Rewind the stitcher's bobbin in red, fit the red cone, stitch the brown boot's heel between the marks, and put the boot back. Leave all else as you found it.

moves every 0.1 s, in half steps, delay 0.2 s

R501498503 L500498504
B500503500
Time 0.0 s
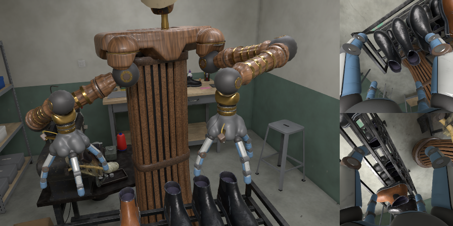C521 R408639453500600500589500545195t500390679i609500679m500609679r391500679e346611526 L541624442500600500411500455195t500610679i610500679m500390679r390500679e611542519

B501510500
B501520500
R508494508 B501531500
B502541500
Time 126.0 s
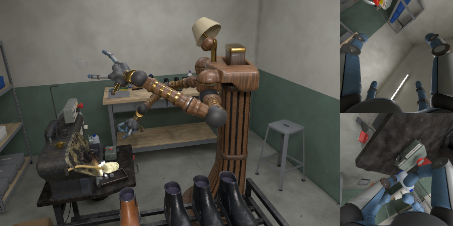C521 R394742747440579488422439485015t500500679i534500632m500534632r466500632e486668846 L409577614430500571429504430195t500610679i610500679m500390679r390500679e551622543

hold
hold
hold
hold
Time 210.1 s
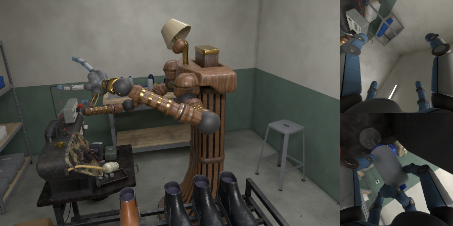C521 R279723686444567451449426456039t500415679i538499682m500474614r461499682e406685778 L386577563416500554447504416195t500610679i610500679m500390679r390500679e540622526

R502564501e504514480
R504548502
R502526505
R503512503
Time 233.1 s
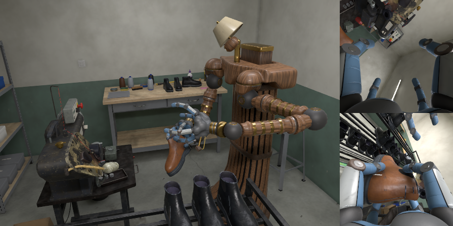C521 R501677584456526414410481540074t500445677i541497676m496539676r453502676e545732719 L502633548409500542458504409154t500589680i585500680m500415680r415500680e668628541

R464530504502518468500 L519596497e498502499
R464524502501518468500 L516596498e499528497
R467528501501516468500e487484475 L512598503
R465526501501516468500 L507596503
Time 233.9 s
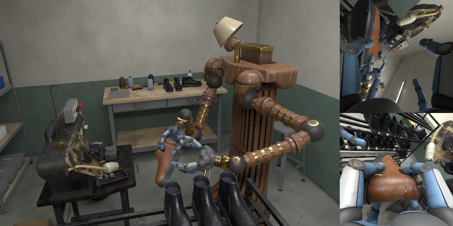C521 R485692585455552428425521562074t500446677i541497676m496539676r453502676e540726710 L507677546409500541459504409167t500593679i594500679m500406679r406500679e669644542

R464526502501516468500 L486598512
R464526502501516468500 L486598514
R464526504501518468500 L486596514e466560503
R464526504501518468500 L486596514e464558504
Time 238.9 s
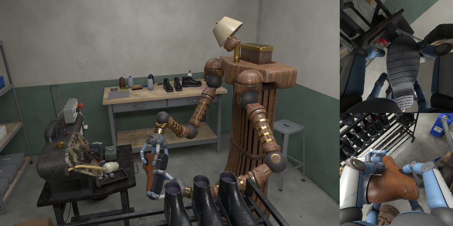C521 R465710586475579443473551582074t500446677i541497676m496539676r453502676e530714698 L471733564411502545455505411115t500580679i555500679m500445679r416500679e629688543

Li495500500m500505500
Li495500500m500505500
Li495500500m500505500
Li495500500m500505500
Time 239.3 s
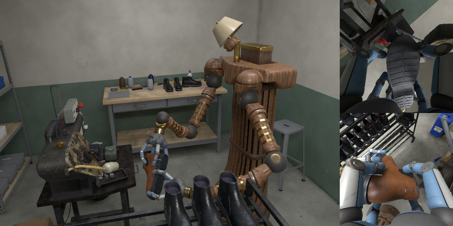C521 R465710586475579443473551582074t500446677i541497676m496539676r453502676e530714698 L471733564411502545455505411109t500580679i549500679m500451679r416500679e629688543

Li495500500m500505500
Li495500500m500505500
Li495500500m500505500
Li501500500m500505500
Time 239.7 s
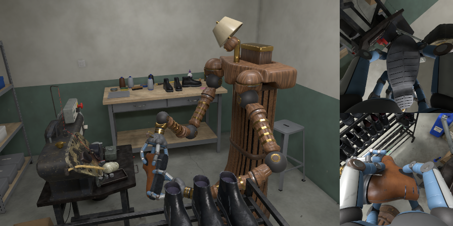C521 R465710586475579443473551582074t500446677i541497676m496539676r453502676e530714698 L471733564411502545455505411104t500580679i543500679m500457679r416500679e629688543

Li501500500m500505500
Lm500505500
Lt500498500i498500499m500501499r502500500
Lt500485499i482500493m500515493r520500500
L501498503t500472497i467500485m500530484r538499496
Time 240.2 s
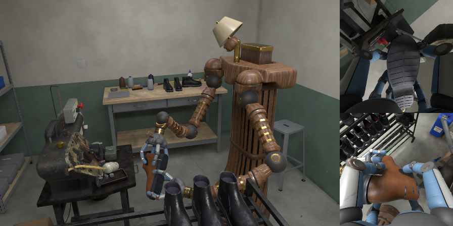C521 R465710586475578443473551582074t500446677i541497676m496539676r453502676e530714698 L471733564411502545455505411098t500580678i543500679m500462679r416500679e629688543

Lt500465494i459501477m499541476r549499491
Lt500468495r542496492
L502496505500500500500i462505479m498541476r536492493
Li462506479r534490493
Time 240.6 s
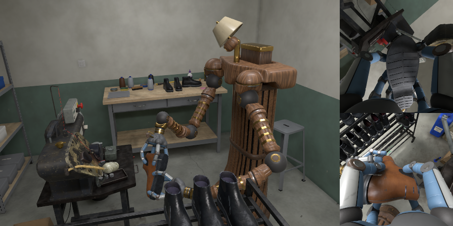C521 R465710586475579443473550582073t500446676i541497676m497539676r453502676e530714698 L471733564411503545455505411090t500573678i538497677m501464677r428505679e629688543

Li463507479r535489493
Lm499541476r535488493
Rt499518494i473516487m515475488r523485491 Lr535487493
Rt500506498i491504497m504492497r508496498 Li463508479r535486493
Rt500499500i501500500m500501500r499500500 Lm498540476r535485493
R501498503t500499500r499499500
Rt500498500i502501500m501501500r499498500 Li462509479r534484493
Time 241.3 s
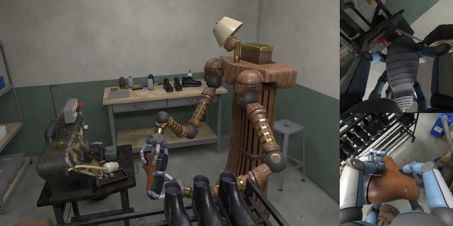C521 R465710586475579443473550582074t500446676i541497676m496540676r453503676e529714698 L471733564411503545455505411088t500573678i537496677m502464677r429505679e629687543

R502498501500500500500t500498500i502501500m502501500r499497500 Li462510479r534483493
Rt500493501i508502501m503507501r494497501 Lr534482492
Rt500487502i523503502m504523502r484495502
Rt500482502i526503502m505534501r475494502 Li461511478r534481492
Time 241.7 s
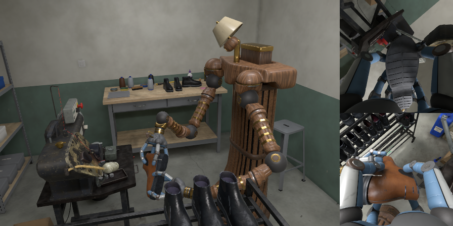C521 R465710586475579443473551582079t500444677i543496676m495542676r450505676e530714698 L471733564410503544456505410089t500573678i538496677m503464677r429504679e629688543

Rt500481501i525502501m504534500r470494500
Rt500488500i515501500m501517500r477497499 Lt501471495m493541476r532482493
Rt500496500m500504501r490499500 Lt501471495i460512478
R503492508t500502500r503501501
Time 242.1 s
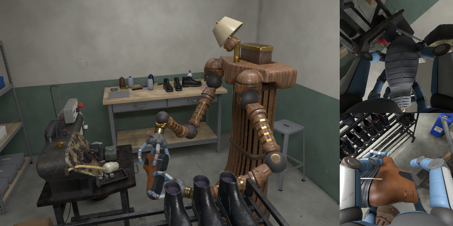C521 R465710586475579443473551582128t500425679i568499679m500573678r427499679e529713698 L471733564411503545455505411089t500572678i540497678m506464678r431501678e629688543

R512462529t500503500i502500500r507502501 Lt501471495m491542475r531482492
R521432552m500499500
R527420559
R530426554e485490500 L507498503503500499500t501471495r531481492
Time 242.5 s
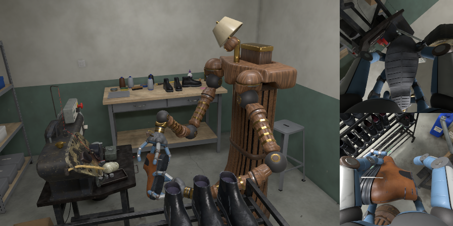C521 R466707588475578443473551582135t500422679i576500679m500577679r420499679e529714698 L471733564411503545455505411089t500572678i540497678m506463678r431501678e629688543

R528440542505492509500r501500500 L540506508512504492500
R528454531509484519500 L577514513520508484500t501471495i460513477m490541475r531480492
R531466519513480525500 L595518516523508481500
R532474511515480526500 L596518519525510482500t501472495m489541476r530479492
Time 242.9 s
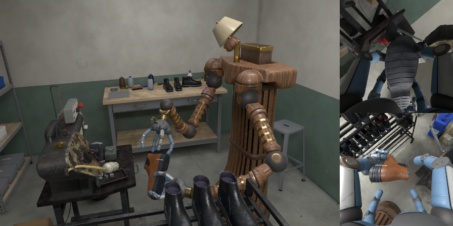C521 R471692599474578443470549582134t500423679i577500679m500577679r422500679e527713699 L475734565411503546454509411089t500572678i540497678m506463678r431501678e631686543

R529478508513480525500 L594518518525510482500t501472495
R527478507513478525500 L593520517525510482500t501472495
R528480510513478527500 L593520517525510482500t502472495m488541476e530458491
R530480511513478527500 L594520518525510482500t502472495i460514477r530478492e525458491
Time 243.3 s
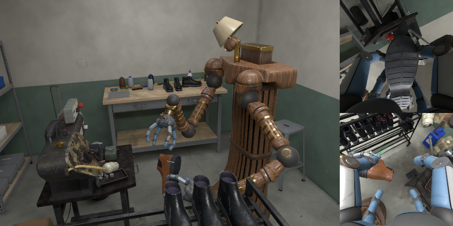C521 R478686601467578446449534579134t500423679i577500679m500577679r423500679e526712699 L495739568415507552452530418089t500572678i540497678m506463678r431500678e644679542

R531480509513480527500 L594520518523512481500t502472495r529478492e525462493
R529478508513480527500 L594518518523512481500t502472495m487541476e521468496
R529478508513478525500 L595518516525510482500t502472495r529477492e519470497
R529478508513478525500 L588518517523510481500t502472495e514474497
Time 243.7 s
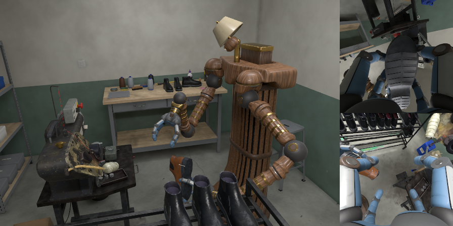C521 R483682603460576448432513572134t500423679i577500679m500577679r423500679e525712700 L515744571419509559453551428089t500572678i540497678m506463678r431500678e652670541

R529480508513480527500 L556512512514508488500t502472495e505488498
R529480508513480527500 Lt502472495e495496496
R529480508513478525500 Lt502472495m486541476
R528480510513478525500 L501496503t502472495
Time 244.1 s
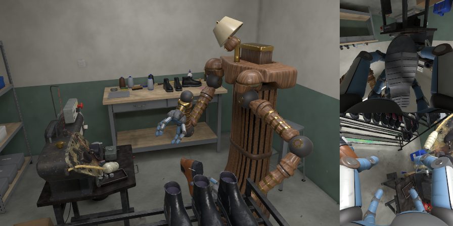C521 R490677604453572449421491560134t500423679i577500679m500577679r423500679e523711701 L532748574424509564457567439089t500572678i540497678m506463678r431500678e657665541

R528480510511480526500 Lt502472495m486540476
R531480509511480526500 L503496503t502472496
R531478509513478527500 Lt502472495i460515477r530477492
R528478510513478527500e481486505 Lt502472495
